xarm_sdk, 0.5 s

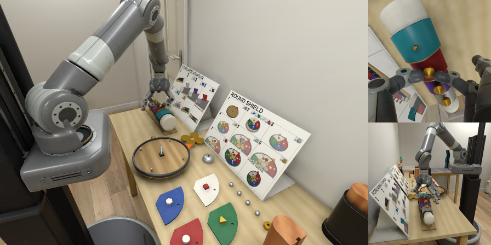R 417 486 113, -3 1 -100, -95 30 3, 18, tips 0 -23 157, 30 94 176, 0 18 159, -30 97 176. Base. Camera 240 -549 657, 25 81 -53, 96 -30 0
arm.set_servo_cartesian([417.3, 486.0, 113.3, 178.1, -0.2, -107.7])
arm.set_gripper_position(99)
arm.move_thumb(0.0, -22.6, 157.2)
arm.move_index(30.3, 94.1, 175.9)
arm.move_middle(0.0, 18.4, 159.3)
arm.move_ring(-30.3, 97.1, 175.8)
base.move(0.0, 0.0, 0.0)

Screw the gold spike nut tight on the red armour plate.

arm.set_servo_cartesian([416.1, 482.3, 111.8, 177.9, -0.3, -108.1])
arm.set_gripper_position(152)
arm.move_thumb(0.0, -26.4, 157.0)
arm.move_index(30.3, 98.1, 173.9)
arm.move_middle(0.0, 23.3, 159.4)
arm.move_ring(-30.3, 100.1, 173.8)
base.move(-0.2, 0.0, 0.0)
